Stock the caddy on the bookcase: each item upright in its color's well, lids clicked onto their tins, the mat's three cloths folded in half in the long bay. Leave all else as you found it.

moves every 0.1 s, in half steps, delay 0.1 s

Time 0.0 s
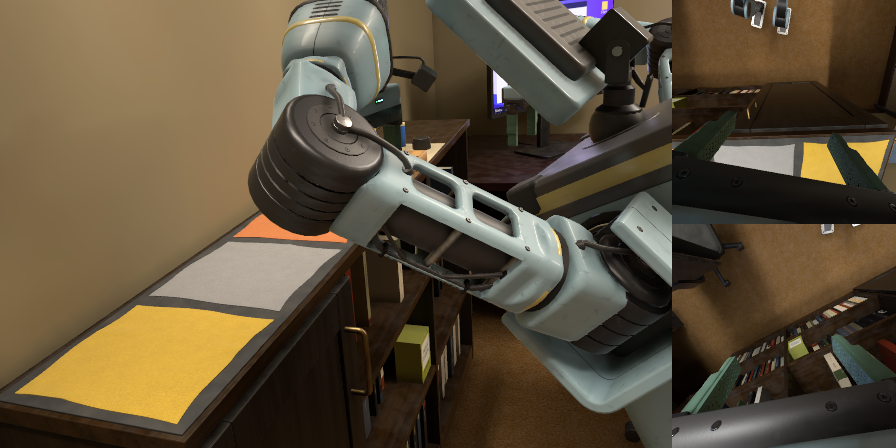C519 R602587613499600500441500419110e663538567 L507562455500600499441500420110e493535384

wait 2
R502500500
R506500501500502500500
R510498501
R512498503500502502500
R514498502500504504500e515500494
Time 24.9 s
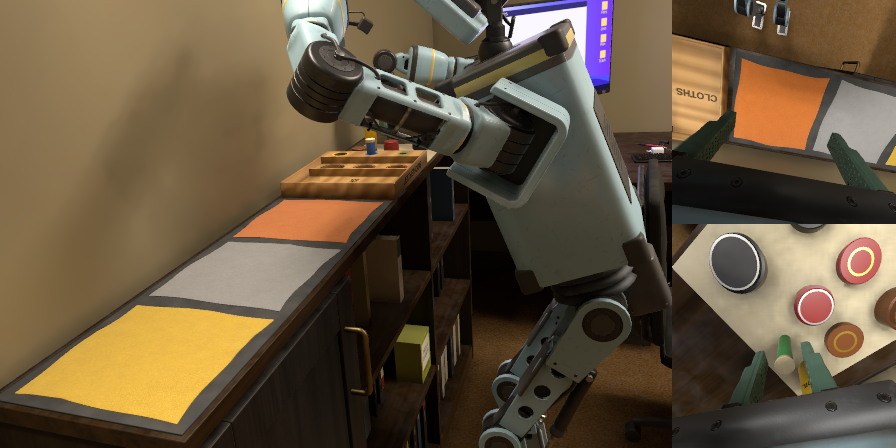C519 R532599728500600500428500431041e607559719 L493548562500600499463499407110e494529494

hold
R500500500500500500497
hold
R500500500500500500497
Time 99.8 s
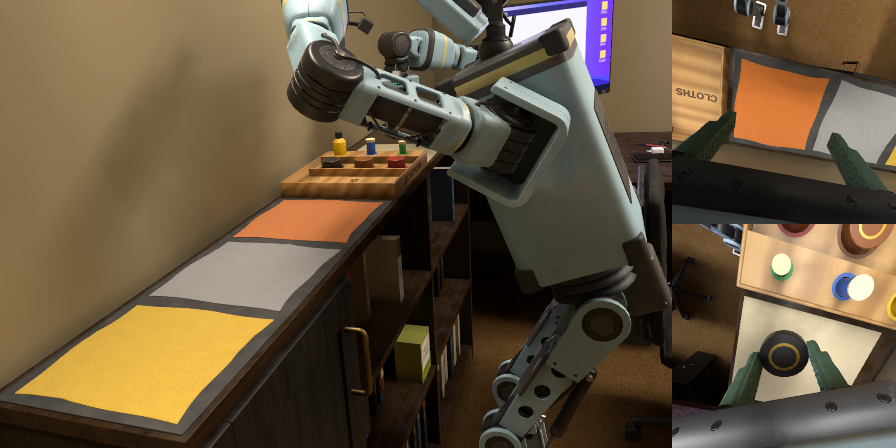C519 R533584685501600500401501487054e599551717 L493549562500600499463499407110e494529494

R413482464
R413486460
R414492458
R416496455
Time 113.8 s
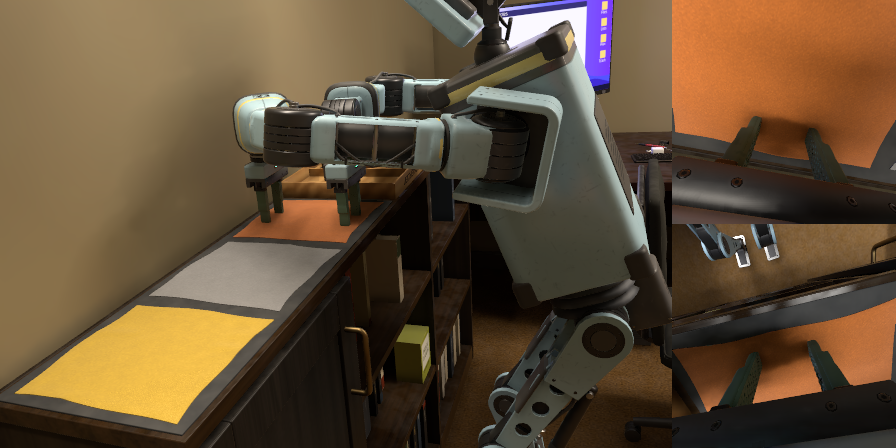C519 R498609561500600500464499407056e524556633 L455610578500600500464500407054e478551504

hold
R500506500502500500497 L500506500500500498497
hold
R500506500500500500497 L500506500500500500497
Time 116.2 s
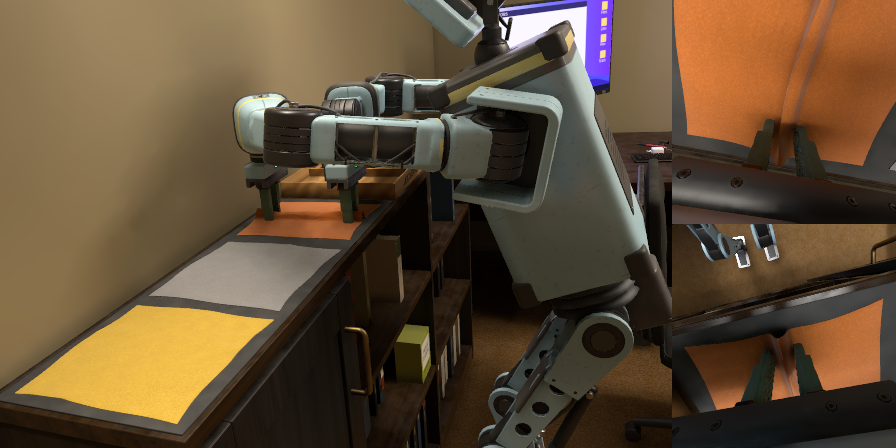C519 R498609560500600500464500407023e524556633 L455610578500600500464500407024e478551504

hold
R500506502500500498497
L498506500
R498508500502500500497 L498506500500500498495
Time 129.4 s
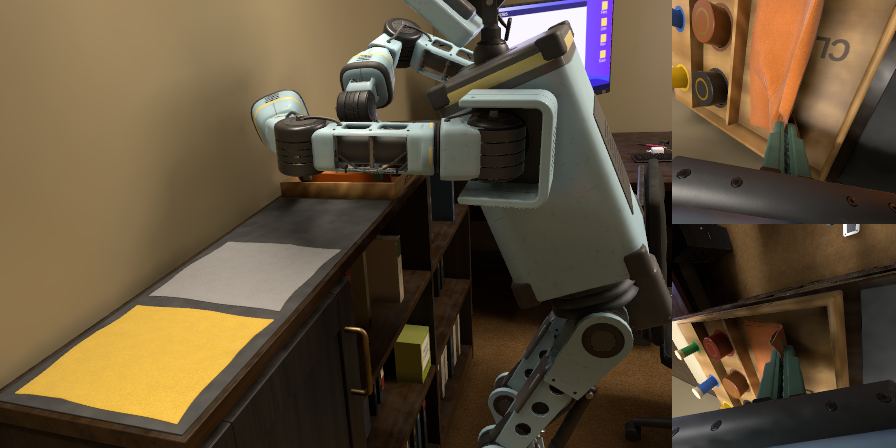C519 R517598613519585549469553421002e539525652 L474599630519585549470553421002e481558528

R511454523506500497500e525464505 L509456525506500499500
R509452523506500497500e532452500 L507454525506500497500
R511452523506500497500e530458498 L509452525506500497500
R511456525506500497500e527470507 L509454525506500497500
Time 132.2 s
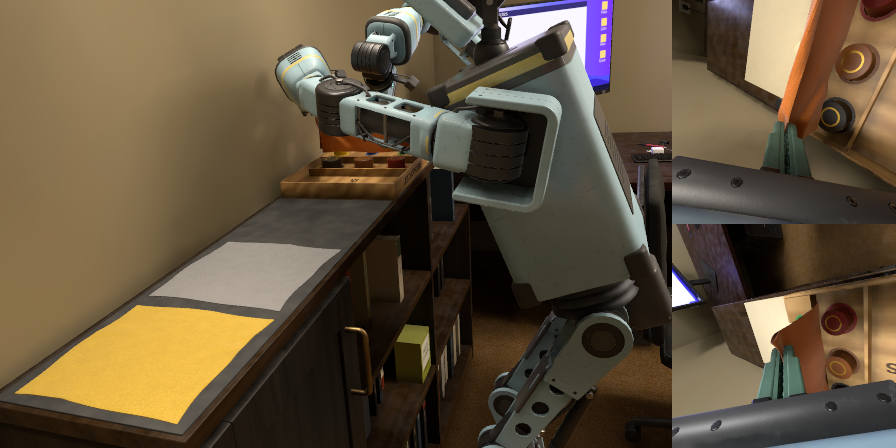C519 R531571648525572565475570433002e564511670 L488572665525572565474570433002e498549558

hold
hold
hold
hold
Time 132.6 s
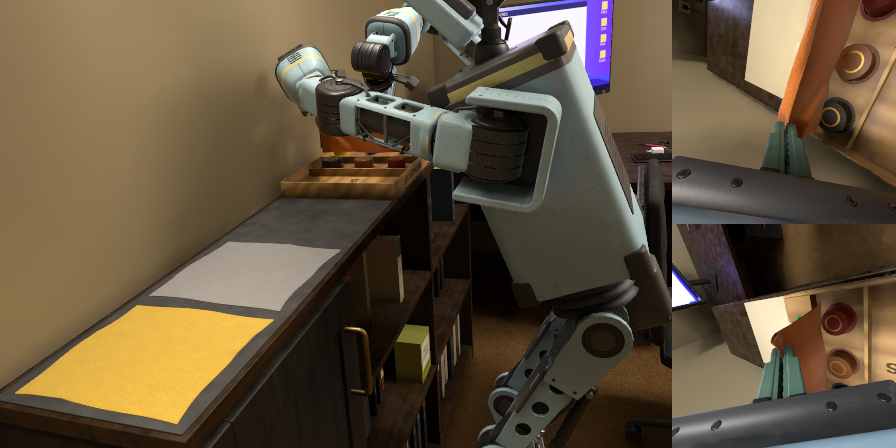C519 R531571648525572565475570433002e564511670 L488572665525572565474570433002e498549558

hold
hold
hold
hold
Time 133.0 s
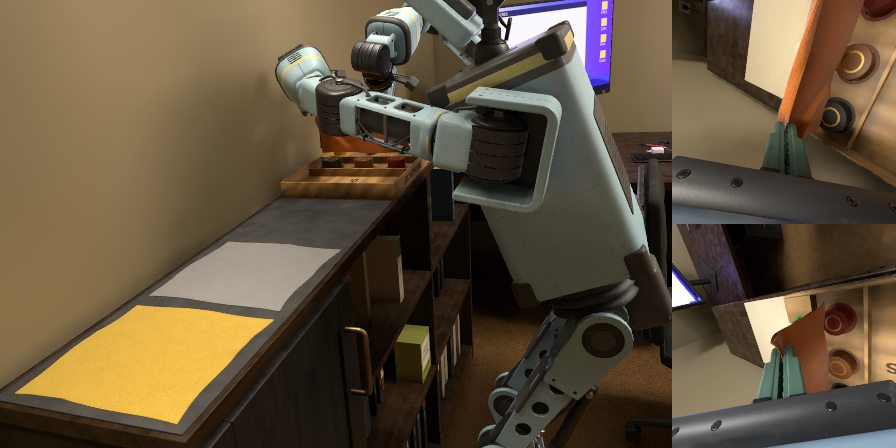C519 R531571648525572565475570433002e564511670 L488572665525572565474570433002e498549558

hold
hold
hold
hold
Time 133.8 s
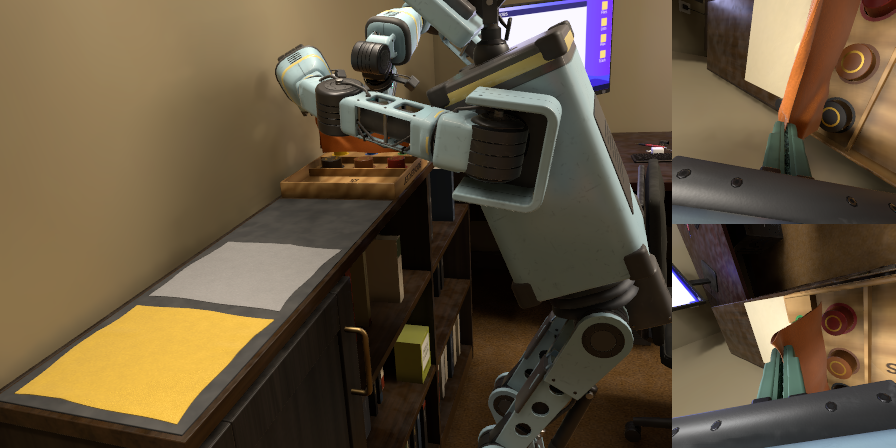C519 R531571648525572565475570433002e564511670 L488572665525572565474570433002e498549558

hold
hold
R500504496 L498504498
R499510492 L497510494
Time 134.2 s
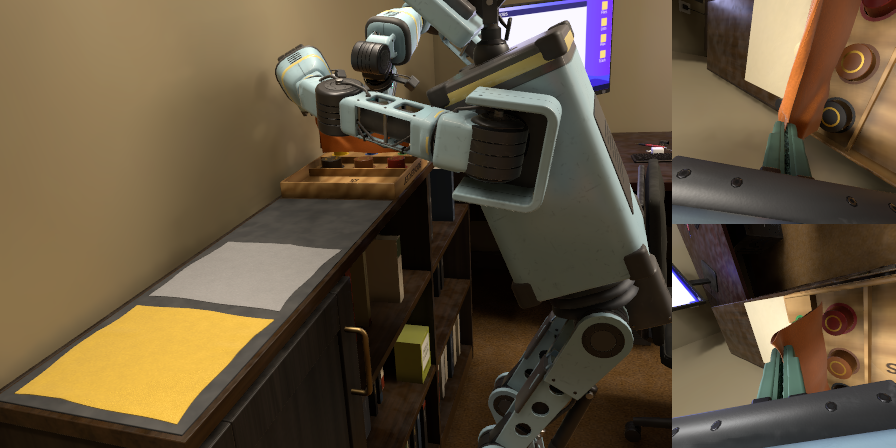C519 R531571648525572565475570433002e564511670 L488572665525572565474569433002e498549558

R497518488 L495518489500500502500
R494524485 L492522485
R492524483500502502500 L492524481
R492522481 L491522479
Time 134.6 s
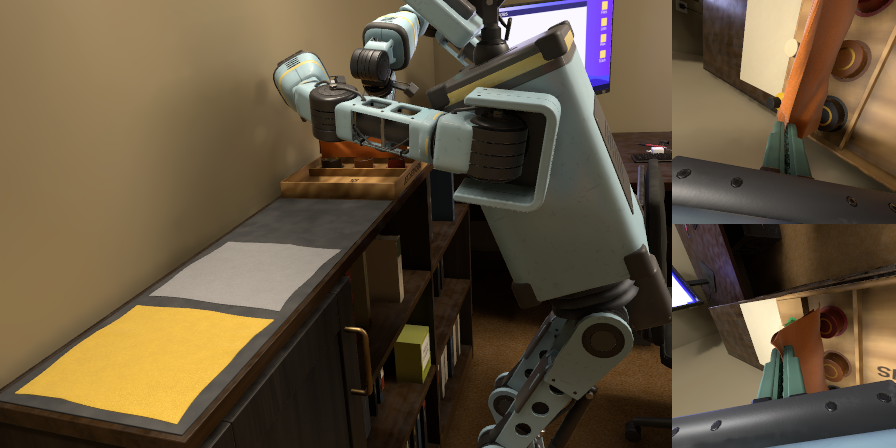C519 R530576645525572565474570433002e560512668 L487577662525572565474569433002e494552554

R491520477 L491520475
R491518473 L489518473
R491516473498500500500 L489516473498500500500
R491516473 L489516473
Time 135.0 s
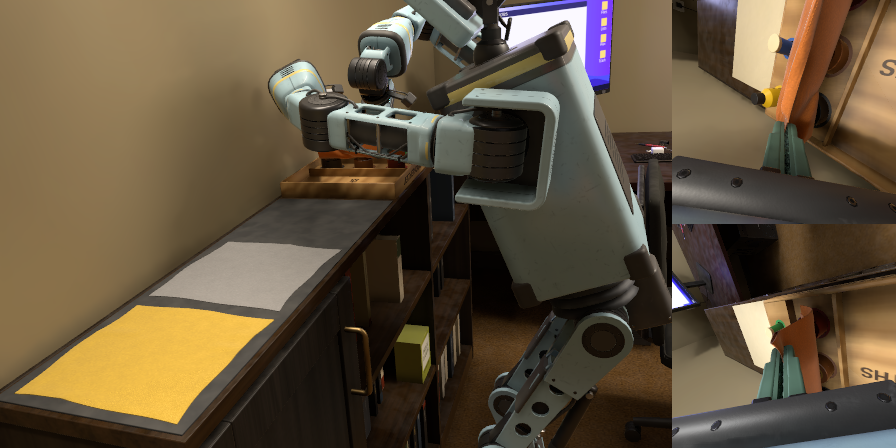C519 R528580639525572564474569433002e555514664 L485581657525573564474569432002e489555547

R491514473498500500500 L491514475498500500500
R491514473498500500500 L489514473498500500500
R491514471496500500500 L489512471496500502500
R491512471 L489512471
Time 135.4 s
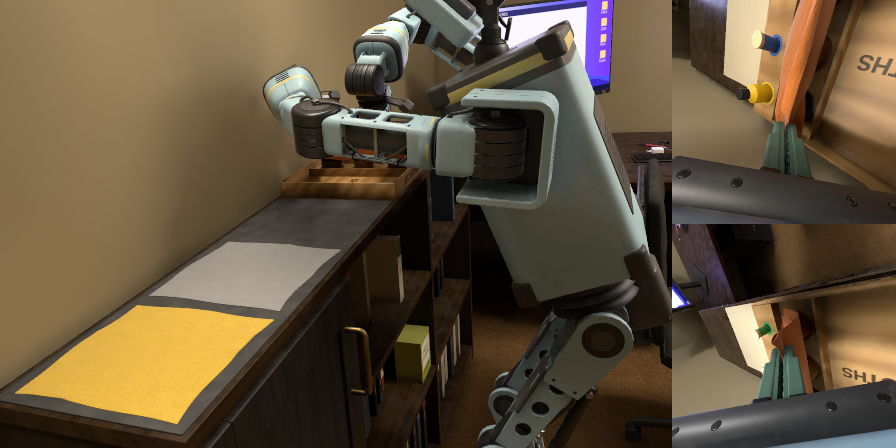C519 R526583633525574563473568431002e551515660 L483584651524574563473567431002e486556542

R489512471496500502500 L489512471496500502500
R489514471496500502500 L489514471
R489514471496500500500 L489514471496500500500e489498477
R491512473496500500500e488502479 L489514473496500500500
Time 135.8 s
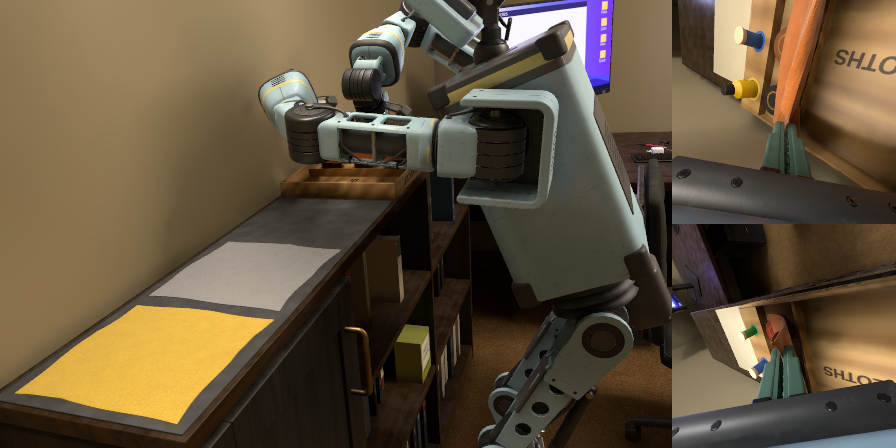C519 R523586627524576561473565430002e547517656 L480587645523576561472565429002e484557536

R491514473496500502500 L491514473496500502500
R491516473496500502500 L491516473496500502500
R491520475496500500500 L491518475496500500500
R491520475496500500500 L489520475496500500500
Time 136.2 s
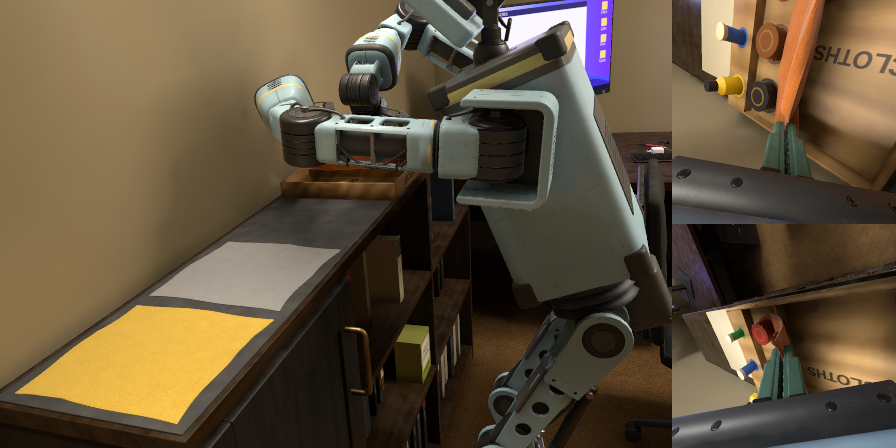C519 R521589621523578559472563428002e544518652 L478590639522578559472563428002e482558532

R491520475496500502500 L489522477496500502500
R491520475494500503500 L489520475494500503500
R491522477 L491522477
R491524479496500500500 L491524479496500500500
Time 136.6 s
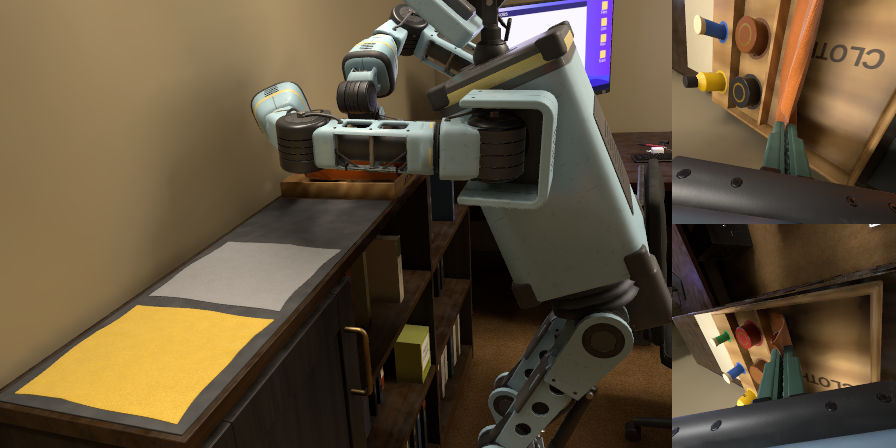C519 R519593616522580556471560426002e540521649 L476595634522580556471560426002e480559528

R492526481496500502500 L491526479496500500500
R494526481496500502500 L494524481496500502500
R496526482496500500500 L494526483496500502500e496502486
R494526483496500500500 L492528483
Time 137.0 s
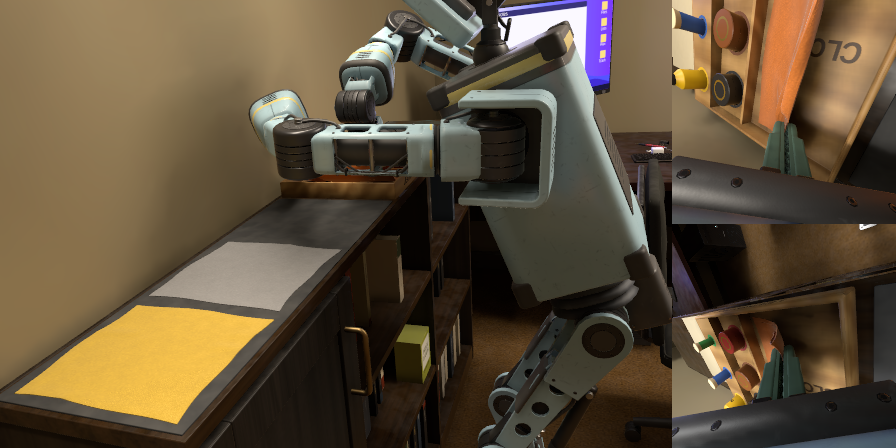C519 R517599612521581554471558424002e537524646 L474600630521582554470558424002e479561524

R494528487 L494526487498500500500
R495526489498500500500 L495524489496500500500
R497518490498500500500e495504493 L495518493
R499512494 L497512494
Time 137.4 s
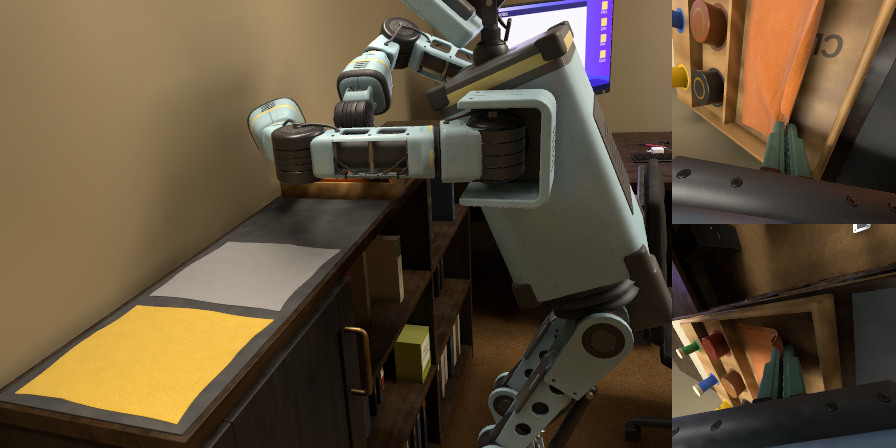C519 R516604609521582553470557423002e535527644 L473605627521583552470556423002e479563523

L500506496
hold
hold
hold
R500500500498500502512 L500500500500500500512
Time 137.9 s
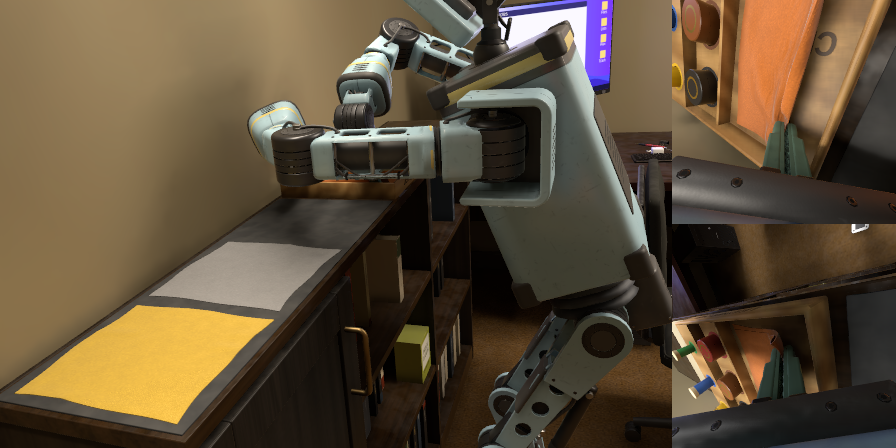C519 R516605609521582553470557423002e535527643 L473606626521583552470556423002e479563522

hold
hold
hold
hold
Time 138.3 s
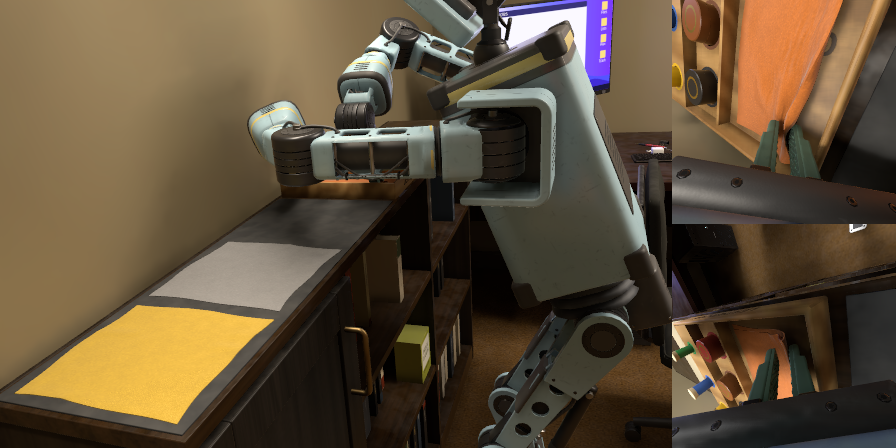C519 R516605609520583552470556423014e535527644 L473606626521583552470556423014e479563522

hold
R500494496 L498494498
R497490492 L497488494
R495484489 L497482488
R494478485500500498500 L496480484
R494476481 L494478483498498500500
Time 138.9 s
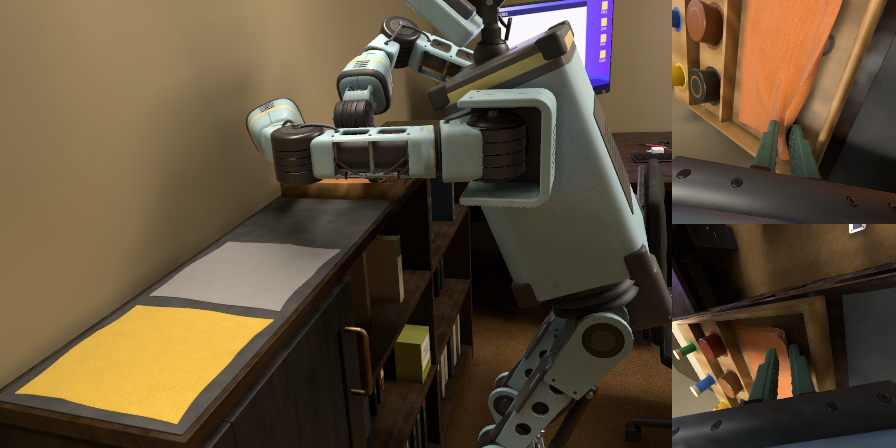C519 R515602607520583552470556423014e535526642 L472603625520583552470556423014e478562520

R494476481500500500503 L494476481498498502503
R492476481498500500500 L494474481498500502500
R492476481496500500504 L494476481496500500504
R494476481494500503500 L494476481494500501500
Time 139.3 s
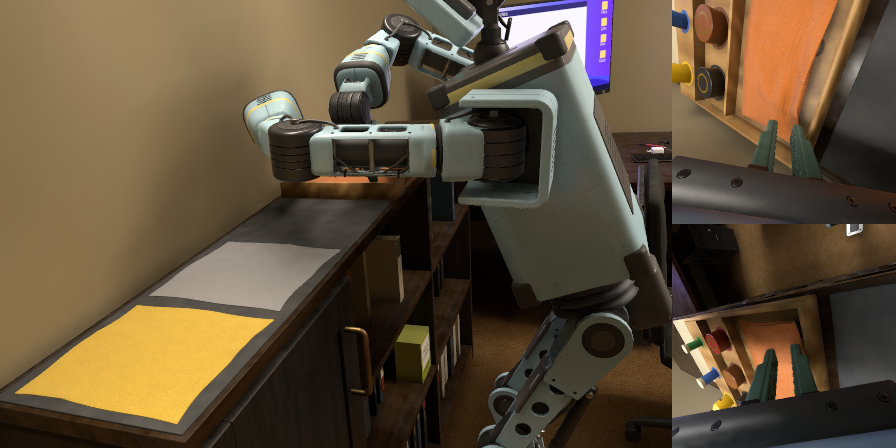C519 R514597603520583551470555422021e535525640 L471598621519584551470555422021e478559517

R494476481494500503504 L494474481494500503504
R492476481494500503500 L494474481492500503500
R492476481494500503503 L494476481492500503503
R494476483492500503500 L494478483494500503500e502476496
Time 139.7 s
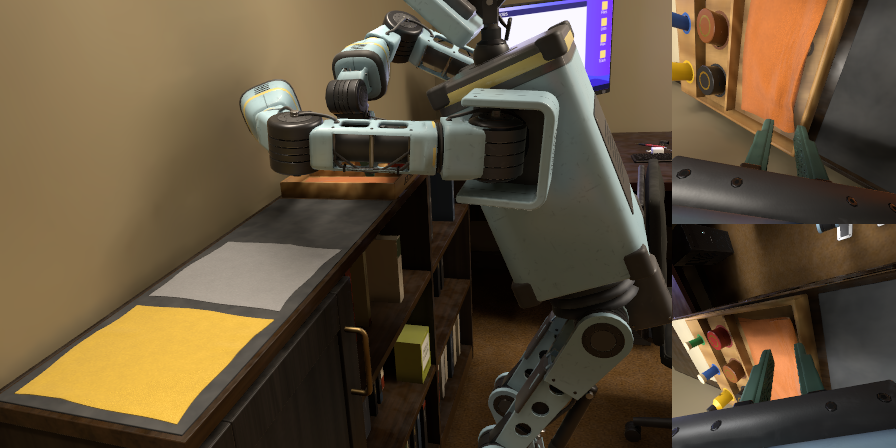C519 R512592599519586548469551420028e536523638 L469593616518587547469550419028e478555516

R494480485 L494480485494500501500e503478494
R495484489496500500500 L495484489496500500500
R497490490 L497490492
R498496496498500500500 L497496494498500500500
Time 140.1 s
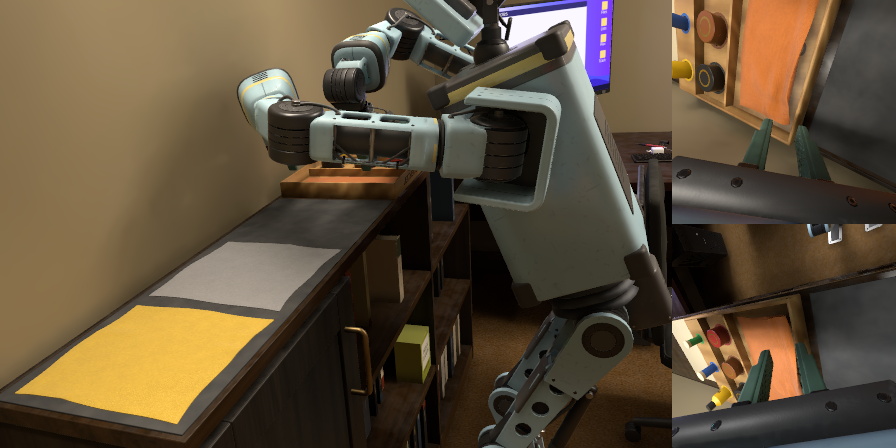C519 R511588596518588544469548418028e536522638 L468589614517588544469547418028e478551515

hold
hold
R500500500
R500500498500500502504 L500500498500500500504
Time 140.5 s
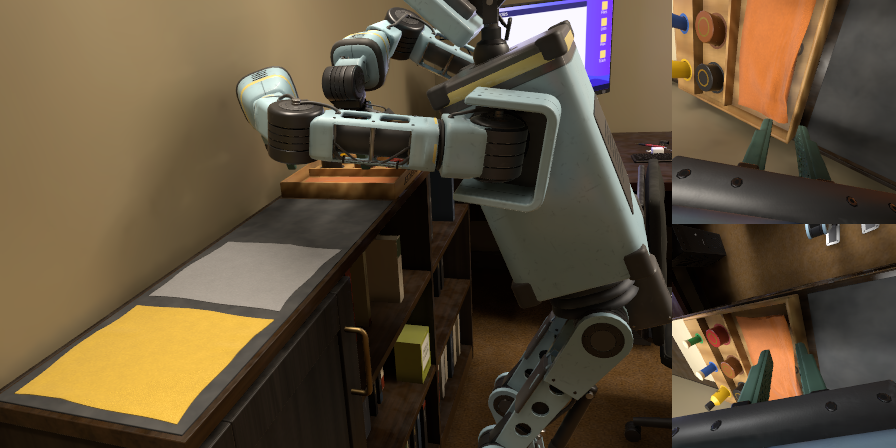C519 R511587596518588544469547418028e536522638 L468589613517589543468547417028e479551515

R496504486494500503500 L497504488496500502500
R491508473489500505506e497502492 L491508473491500505505
R484512453483502506500e494506487 L485512455483502506500
R481516440479502509505e490512483 L481516442477502509506
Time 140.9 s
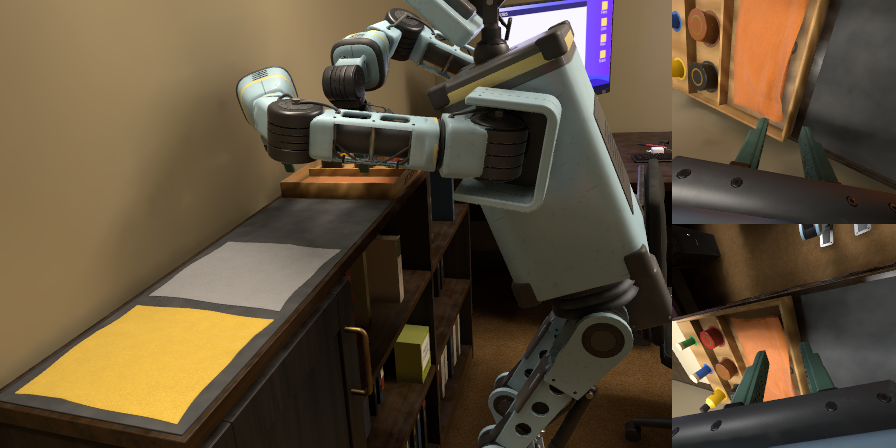C519 R509589592515591539467542415038e536522636 L467590609514591539467542415038e478550513

R478518430475502511500e488516485 L478518434475502509500
R476518430473502511506e488516487 L476516434473502511505
R476518430473502511500 L478518434473502509500
R478518430473502511505 L478518434473502509505
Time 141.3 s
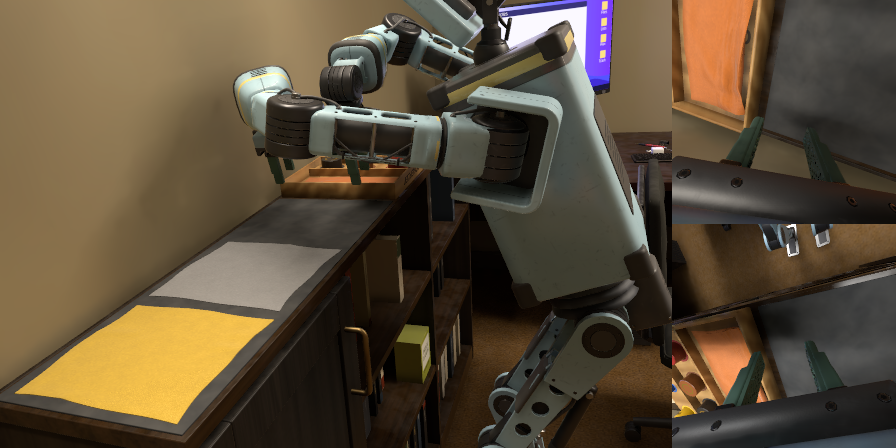C519 R504592577509597521463523410049e533526633 L462593595508597521463522410049e479547509

R478518434475502511500 L478518436475502509500
R479514440477502509500 L479514442479502509500
R484510453483502508500 L485510457483502506500
R491506471489500505500 L491506471489502505500e502488496
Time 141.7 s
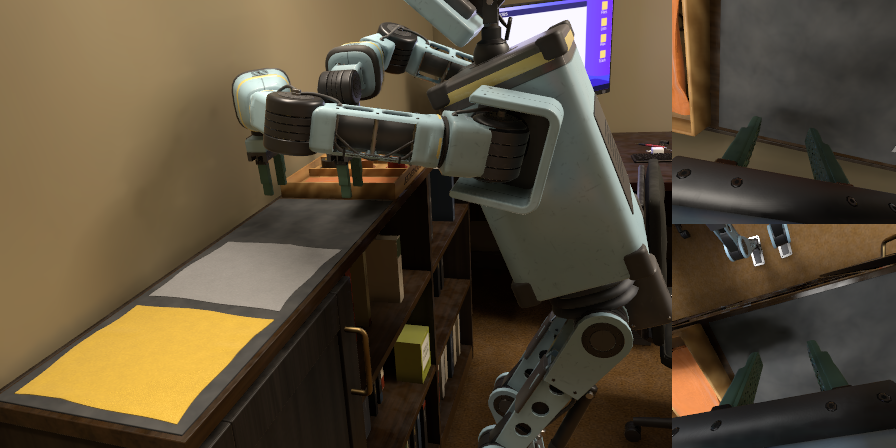C519 R500596563502600504461504408054e531530630 L457597582502600504461505408054e479546506

R496502486494500503500e500500496 L496504486494500503500
Re502496500 L500502496498500500503
hold
hold
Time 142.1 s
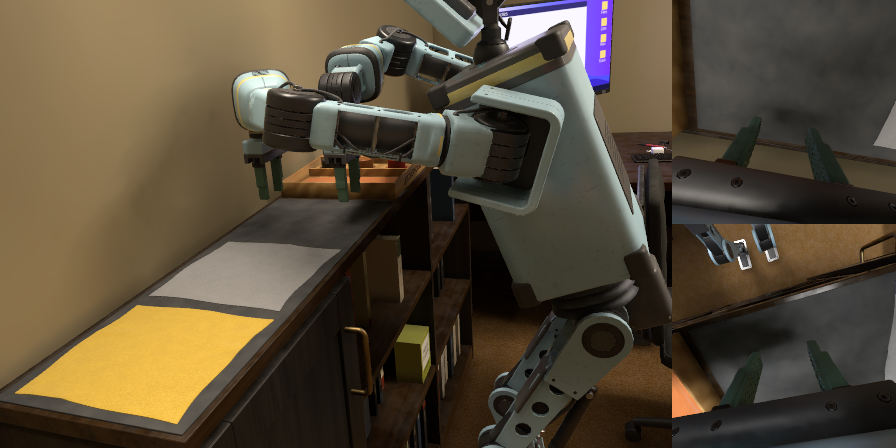C519 R499596560500600500460500408054e531530630 L456597580500600500460500408057e479545505

hold
hold
hold
B500502500
B500506500
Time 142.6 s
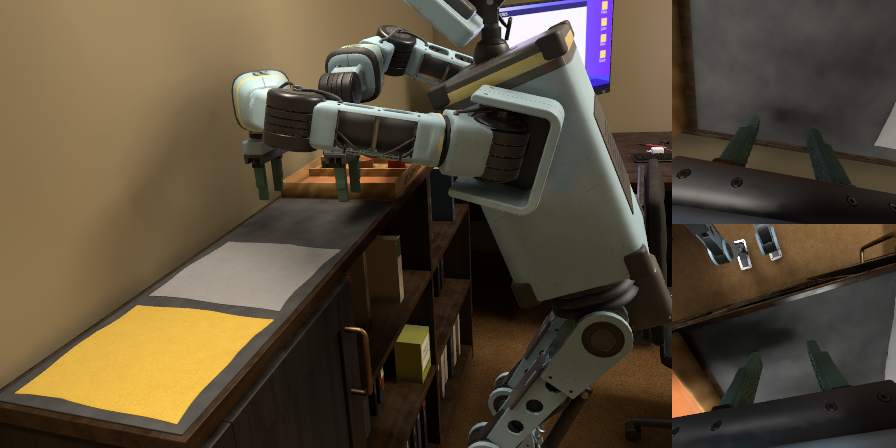C519 R499596560500600500460500408054e530530630 L456597580500600500460500408057e479545505

B500511500
L498500496 B500515500
B500519500
B500523500
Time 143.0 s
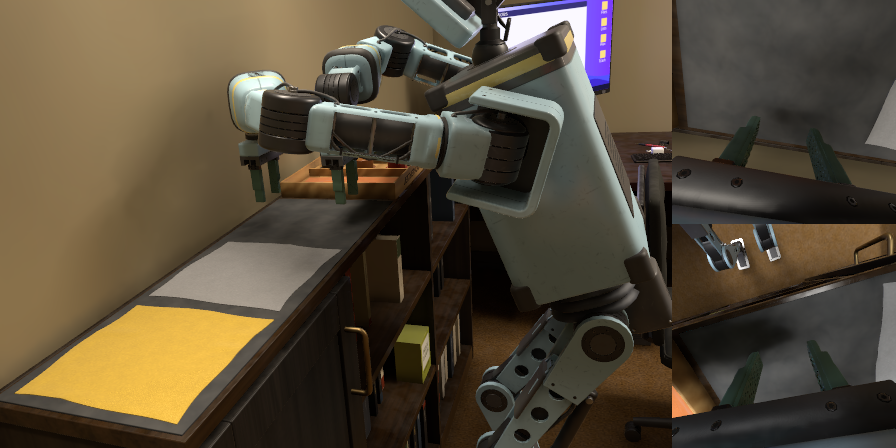C519 R497596555500600500460500408054e528530624 L454597574500600500460500408057e477545500

B500526500
B499529500
B499532500
R500500498 B500534500
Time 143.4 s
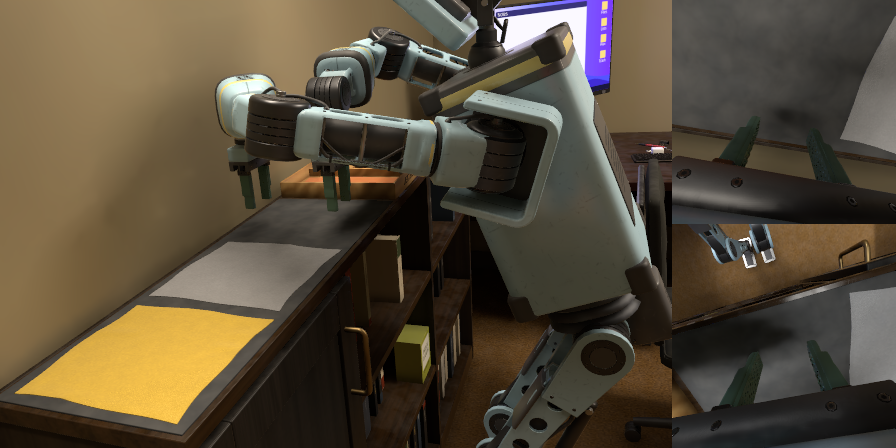C519 R492596543500600500460500408054e524530612 L450597562500600500460500408057e473545488

B500535500
B500537500
L500500500 B500538500
B500538500
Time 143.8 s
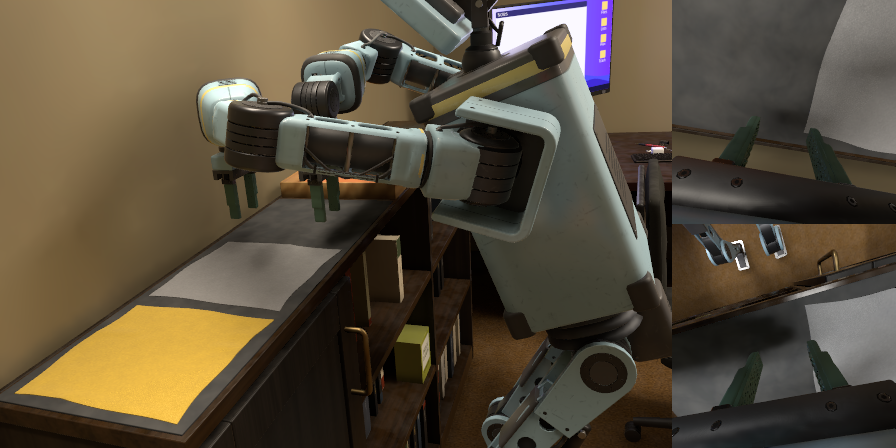C519 R486596528500600500460500408054e518530598 L444597548500600500460500408057e467545473

B499538500
B499537499
B500536499
B500534500
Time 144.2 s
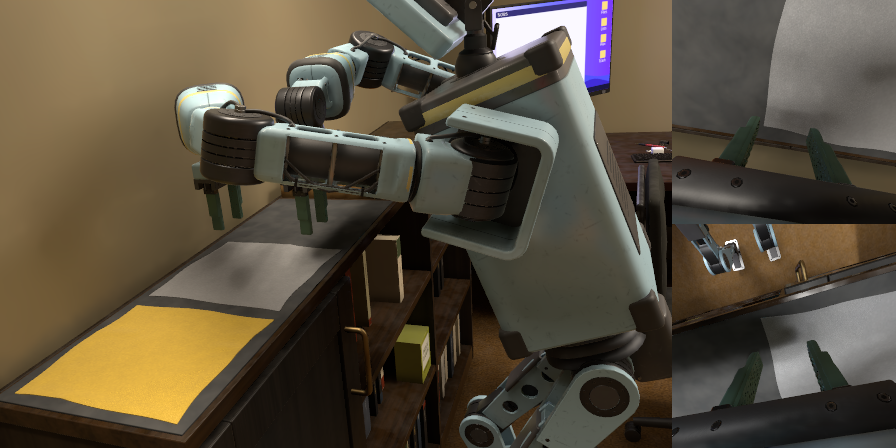C519 R481596513500600500460500408054e513530583 L438597533500600500460500408057e461545458

B500532500
B500530500
B499527500
B499523500
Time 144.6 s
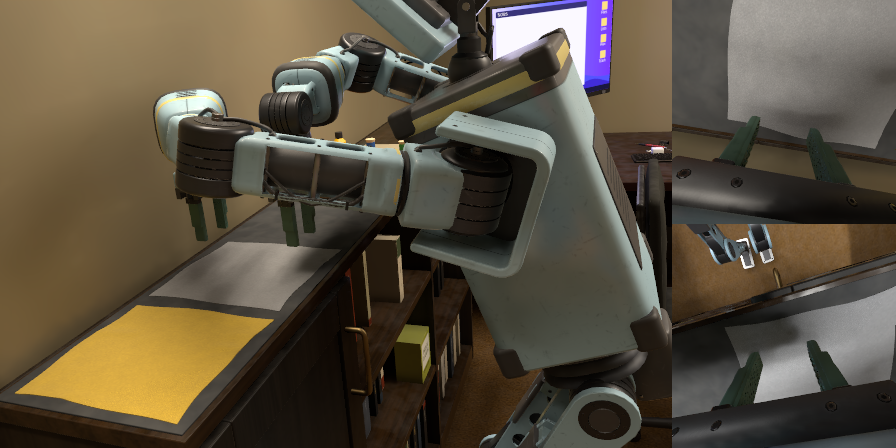C519 R476596501500600500460500408054e508530570 L433597520500600500460500408057e456545446

B500519500
B500515500
B500511500
B500507500
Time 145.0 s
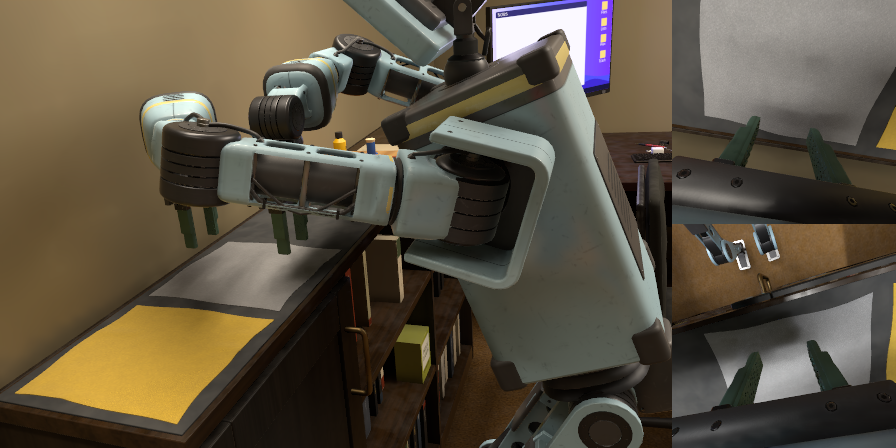C519 R473596494500600501460500408054e505530564 L431597514500600500460500408057e454545440

hold
hold
hold
R500508502 L500508500
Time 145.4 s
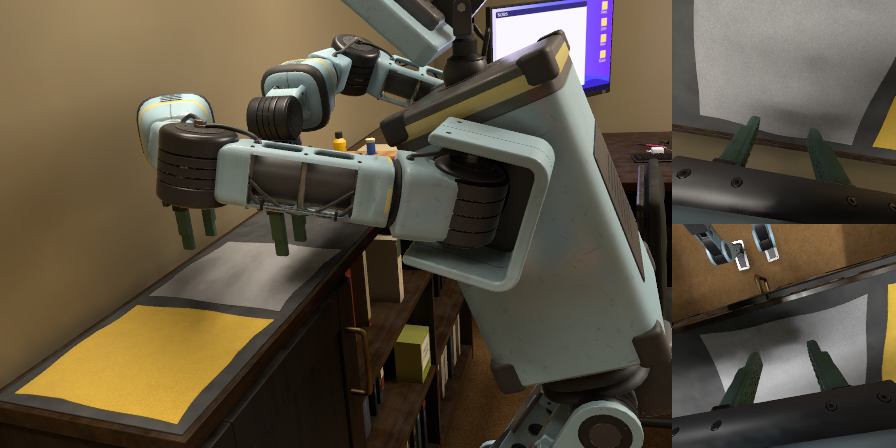C519 R473596494500600500460500408054e505530563 L431597513500600500460500408057e454545439

R500518500 L500518498
R500528500 L500528500
R500536500 L500534502
R500538502 L500538500
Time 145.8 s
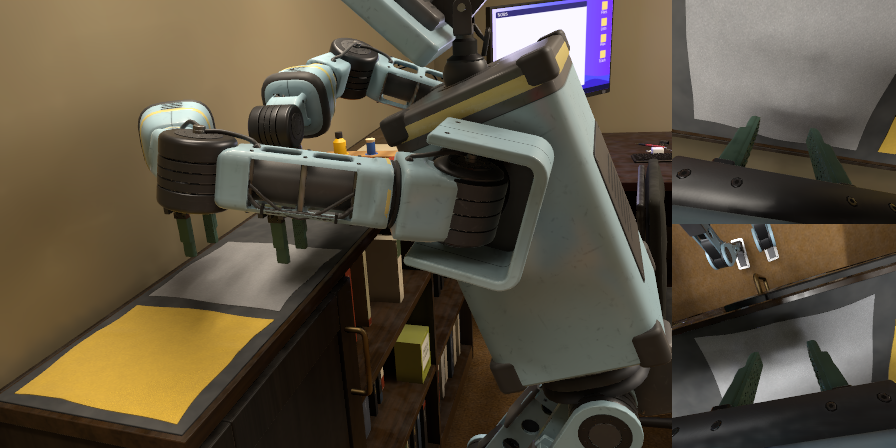C519 R473601494500600500460500408054e504533563 L431603513500600500460500408057e453547439

R500536502 L500536500
R500528502 L500526500
R500518500 L500518500498500500500
R500508500
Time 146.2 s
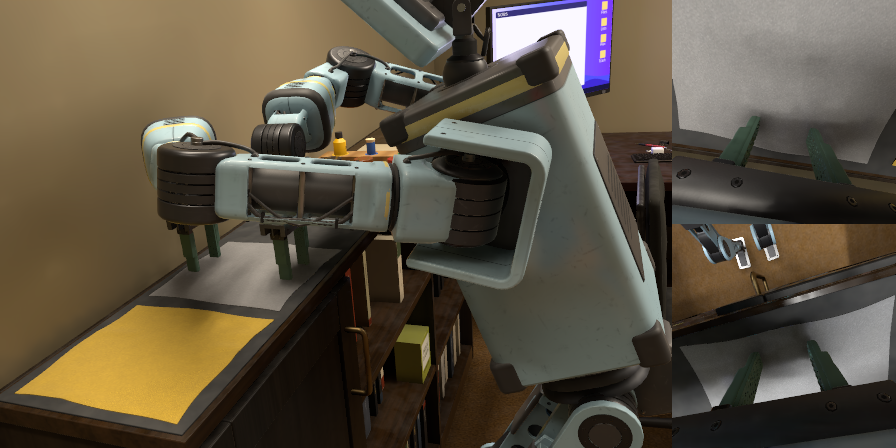C519 R473608494500600500460500408054e503536564 L431609513500600500460500408057e452550439

hold
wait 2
R500502500 L500502500
R500504500 L500504500
R500506500 L500508500
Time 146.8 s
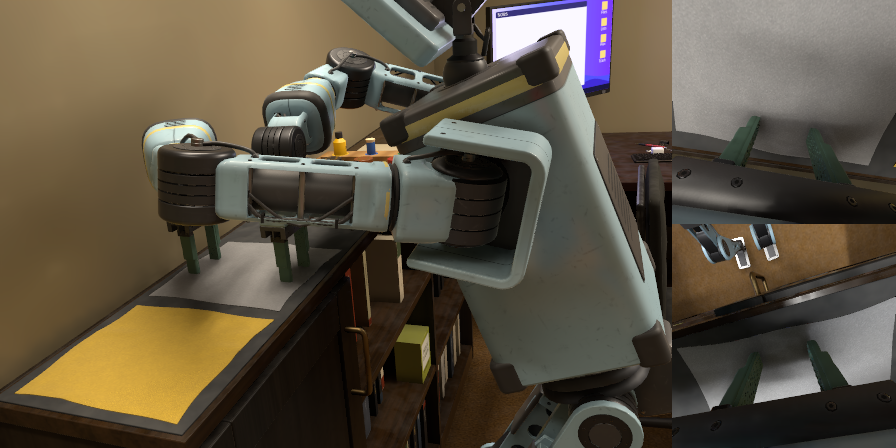C519 R473608494500600500460500408054e503536564 L431609513500600500460500408057e452551439

R500506500 L500508500
R500506500 L500506500
R500508500 L500508500500500500497
hold
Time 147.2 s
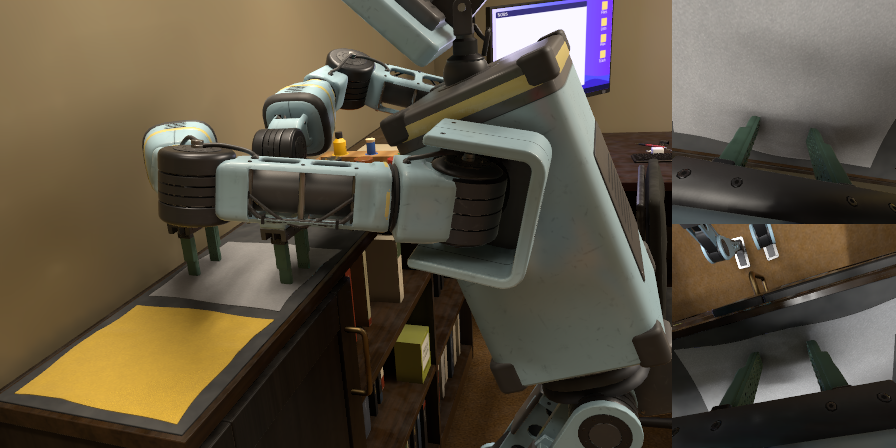C519 R473609494500600500460500408054e503537564 L431610513500600500460500408056e452551439

hold
R500506500500498498496 L500508498500500500497
hold
L500508500500500500497
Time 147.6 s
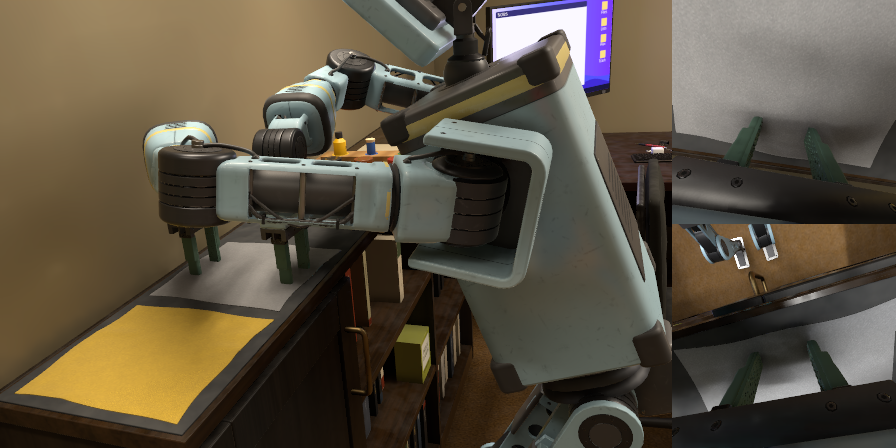C519 R473609494500600499461499408051e502537564 L431610513499600500460500408051e452551439

L500506500
R500506500502500500494 L500506500500500498496
hold
L500506500500500500497
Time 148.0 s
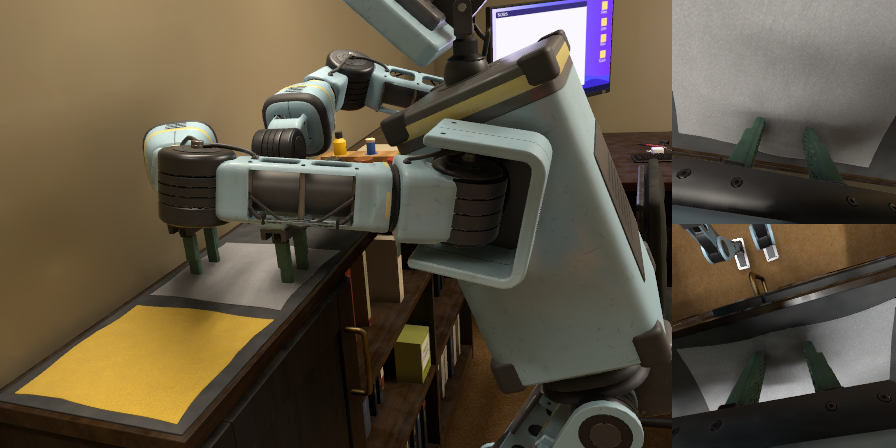C519 R473609494500600500461500408045e502537564 L431610513500600500460500408046e452551439

R500506502500500500500
R500506502500500500494 L500508500500500500496
hold
hold
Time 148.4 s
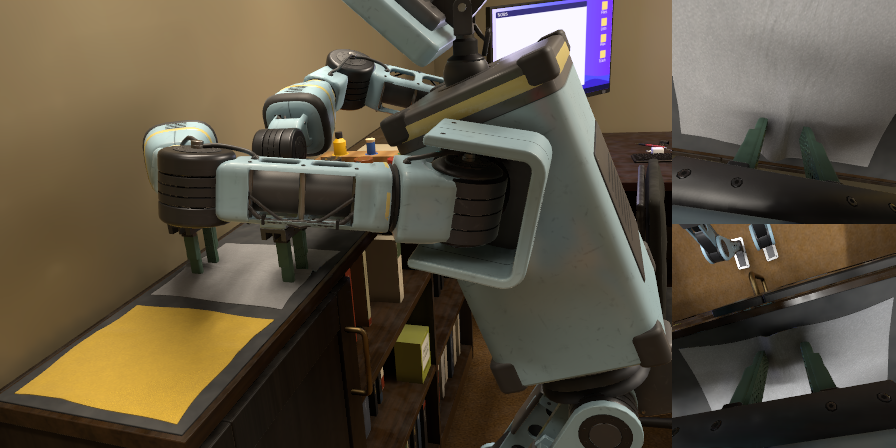C519 R473609494500600500461499408039e502537564 L431610513499600500460500408040e452551439

R500508500
R500508500502500500494 L500506500500500498494
R500506500
L498508500
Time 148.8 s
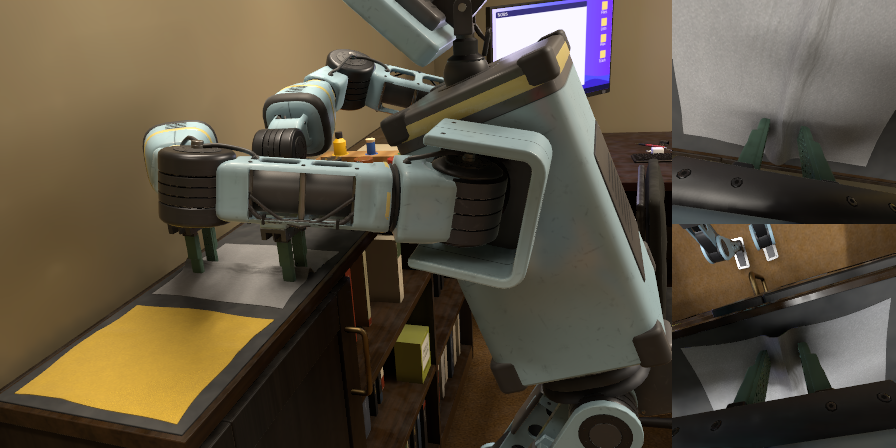C519 R473609494500600500460500408034e502537564 L431610513500600500460500408034e452551439

hold
R500506502500500500495 L500508500500500500494
hold
R500508502500500498497 L500506500
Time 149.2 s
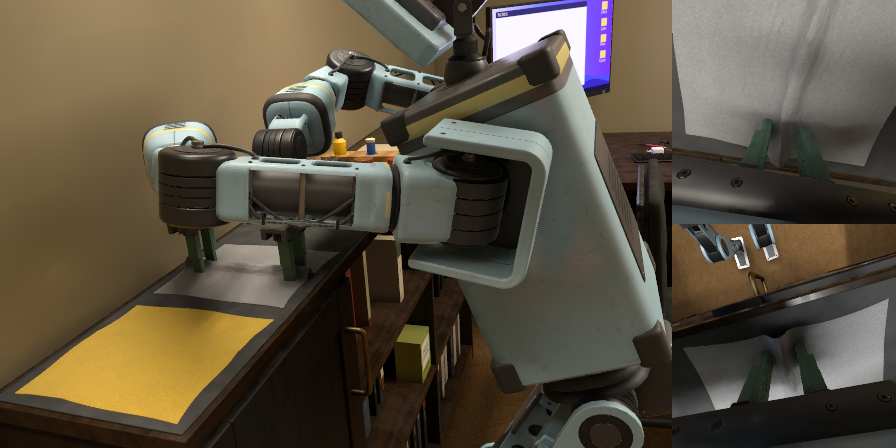C519 R473609494499600500460500408029e502537564 L431610513500600500460500408029e452551439

hold
R500506502502500500496 L500508500500500500494
hold
R500506500500500500497
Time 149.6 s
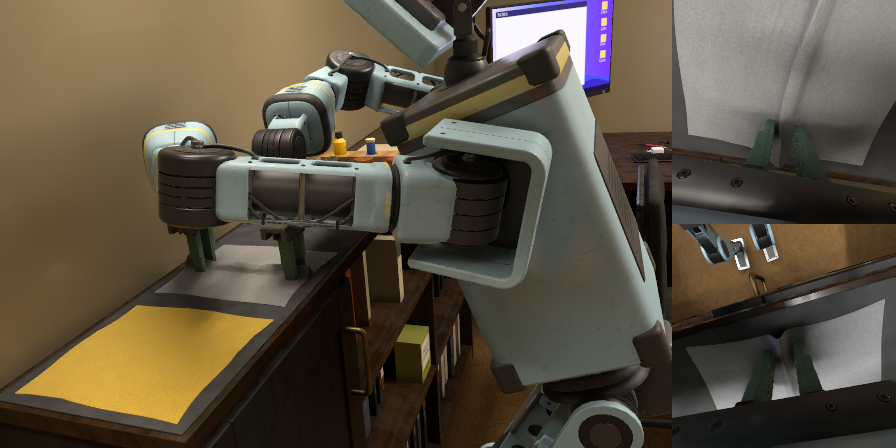C519 R473609494500600500460500408023e502537564 L431610513500600500460500408023e452551439

hold
R500508502500500500496 L500506500500500500494
hold
R500506500 L498508500
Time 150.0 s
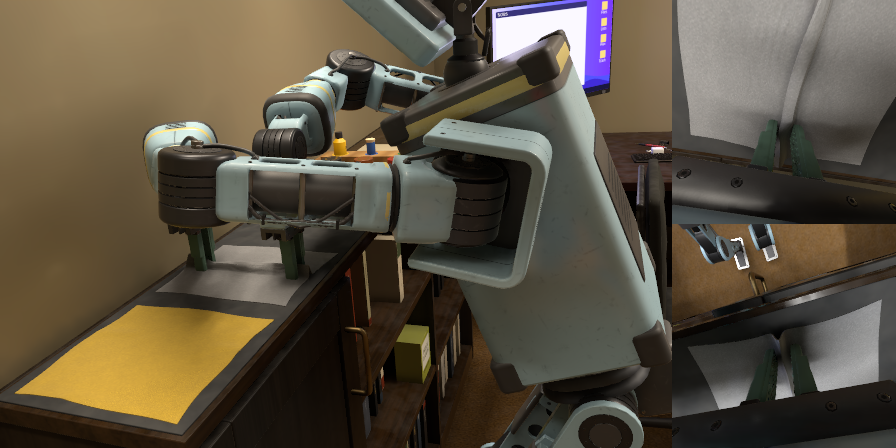C519 R473609494500600500460499408017e502537564 L431610513499600500460500408017e452551439

hold
R500506500502500500494 L498508500500500498494
hold
R500508500 L500508500500500500497
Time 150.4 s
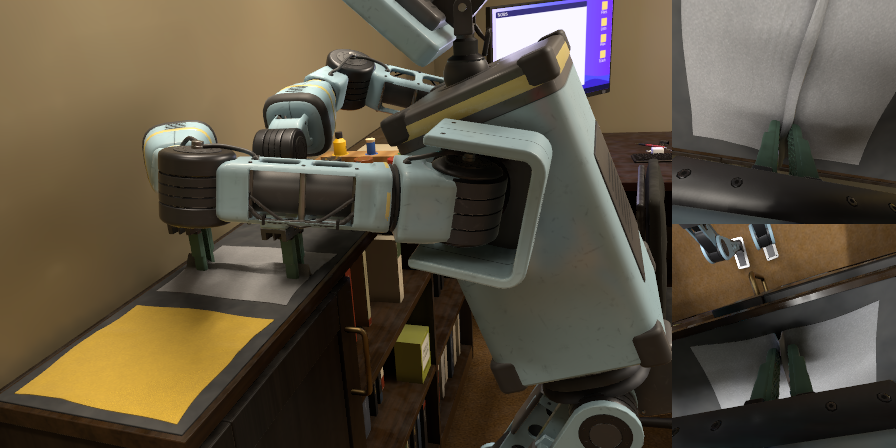C519 R473609494499600500460500408011e502537564 L431610513500600500460500408012e452551439

hold
R500506500500498498497 L500508500500500500497
R500508500500498498504
R500506502500500500500 L498506500500500500504
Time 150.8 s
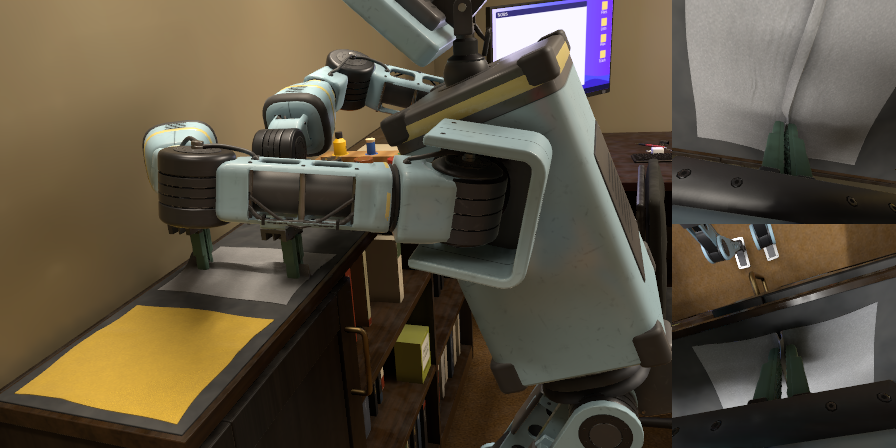C519 R473609494500600500461500408006e502537564 L431610513500600500461500408003e452551439

R500506502500500500490
L500508500500500500495
R500508500
hold
